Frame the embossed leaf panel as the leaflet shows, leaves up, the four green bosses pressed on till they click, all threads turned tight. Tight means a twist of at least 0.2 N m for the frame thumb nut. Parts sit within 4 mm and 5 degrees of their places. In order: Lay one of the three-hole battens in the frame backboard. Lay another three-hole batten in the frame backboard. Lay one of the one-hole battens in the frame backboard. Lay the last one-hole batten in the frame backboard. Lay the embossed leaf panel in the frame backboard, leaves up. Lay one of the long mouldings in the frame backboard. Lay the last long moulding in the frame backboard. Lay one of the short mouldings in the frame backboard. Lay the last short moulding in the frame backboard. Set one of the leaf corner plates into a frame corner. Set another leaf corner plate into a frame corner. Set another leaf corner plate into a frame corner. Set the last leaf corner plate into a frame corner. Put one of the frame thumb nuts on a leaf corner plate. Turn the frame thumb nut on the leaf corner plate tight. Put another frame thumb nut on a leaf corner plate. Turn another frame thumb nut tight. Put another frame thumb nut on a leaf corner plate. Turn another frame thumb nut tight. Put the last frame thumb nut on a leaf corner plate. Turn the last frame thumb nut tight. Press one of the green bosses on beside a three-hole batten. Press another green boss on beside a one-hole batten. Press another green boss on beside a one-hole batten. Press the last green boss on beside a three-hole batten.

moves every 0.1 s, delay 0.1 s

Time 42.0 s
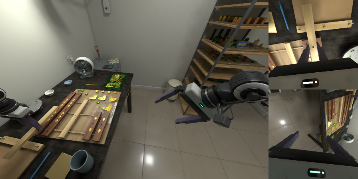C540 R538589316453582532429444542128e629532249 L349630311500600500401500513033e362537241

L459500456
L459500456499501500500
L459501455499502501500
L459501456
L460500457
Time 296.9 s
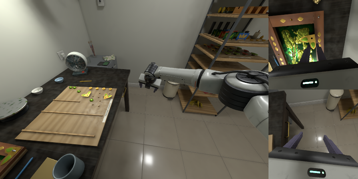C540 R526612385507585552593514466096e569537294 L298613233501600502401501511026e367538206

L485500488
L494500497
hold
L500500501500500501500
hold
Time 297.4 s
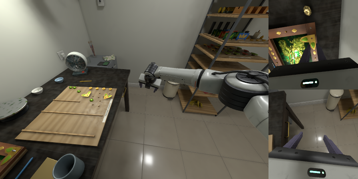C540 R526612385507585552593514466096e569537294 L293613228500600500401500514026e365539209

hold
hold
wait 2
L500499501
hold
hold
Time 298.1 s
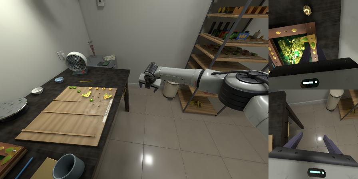C540 R526612385507585552593514466096e569537294 L293613228500600500401500514026e365539209

L501500500
hold
L500500498
L498500488500501500500
L497500477
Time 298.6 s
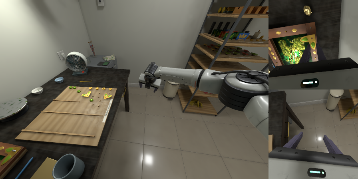C540 R526612385507585552593514466096e569537294 L293613228500600500401500514026e366539209

L497503475500501500500
L497507480
L498508488
L499508496
L500507500
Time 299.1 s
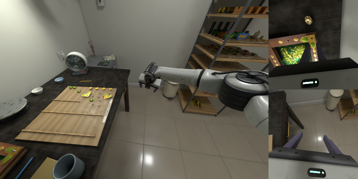C540 R526612385507585552593514466096e569537294 L291616217500600500401500515026e366541208

L500506500
L500505500
L500504500
hold
hold
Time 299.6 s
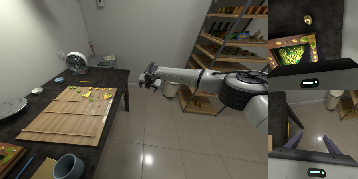C540 R526612385507585552593514466096e569537294 L291619217500600500401500515026e366542208

hold
L500504500
L500507500500501500510
L500505500
hold
hold
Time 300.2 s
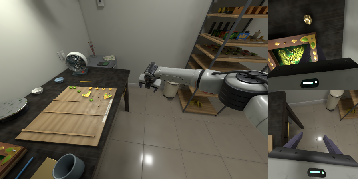C540 R526612385507585552593514466096e569537294 L291621217500600500401500516026e366544209

hold
hold
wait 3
L503487504500500500504
L509476509
L520479519500502500500
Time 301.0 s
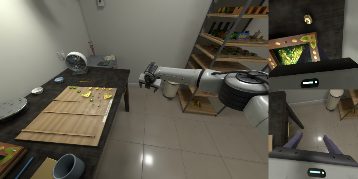C540 R526612385507585552593514466096e569537294 L293617219500600500401500516036e367540205

L530489530501504499500
L537495539501506499500
L543498544501507499500
L546500547502508498500
L547501547502509498500
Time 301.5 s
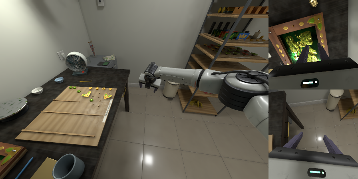C540 R526612385507585552593514466096e569537294 L312612238499600501403499526040e373536193

L546501547502510498500
L546501547502510498500
L547501548502510497500
L547500548502511497500
L546500548501511498500
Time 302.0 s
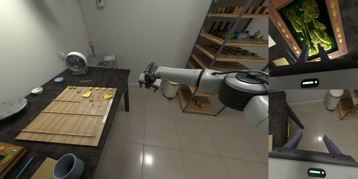C540 R526612385507585552593514466096e569537294 L337612264502600503410501544040e371535197

L546501547501511498500
L546501547502512498500e487505530
L546500546502512498500e488506533
L546500546502512498500e488504539
L547500547501512498500e490503544
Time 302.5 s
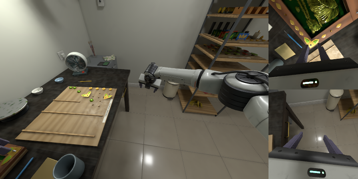C540 R526612385507585552593514466096e569537294 L363613290506600504422502563040e364537215

L546500547501512498500
L546500546501512497500
L546500546501512497500
L546500546501511498500
L546500545501511498500
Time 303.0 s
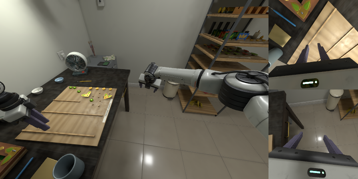C540 R526612385507585552593514466096e569537294 L389613316511599503439504579040e362538245

L546500545501511498500
L546500546502511498500e518501555
L545500546502511499500e523499554
L545500546501510499500e529500553
L546500546501510498500e534501551
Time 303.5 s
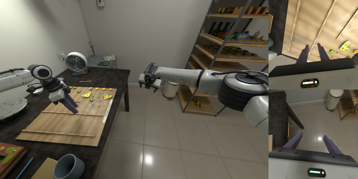C540 R526612385507585552593514466096e569537294 L412613339514599501456505590040e371539271

L546500546501509498500
L545500546501508499500
L544501545501508499500
L543500545501507499500
L538500540502506499500
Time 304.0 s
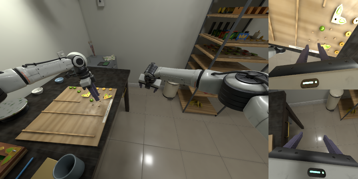C540 R526612385507585552593514466096e569537294 L441613367517599498473507596040e402541302

L530501532502504500500
L518500521
L507500509501500500500
L499500502
hold
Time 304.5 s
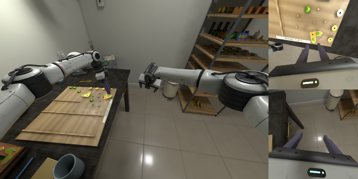C540 R526612385507585552593514466096e569537294 L452613378518598498478506597040e417542308

hold
hold
L499509500
L500519500
L500524501
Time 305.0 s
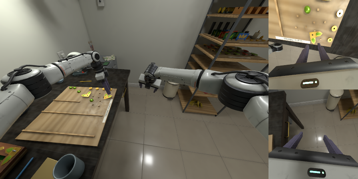C540 R526612385507585552593514466096e569537295 L452615378518598498478506597040e417543308

L500524501e506508501
L500520500
L500514500
L500507500
hold
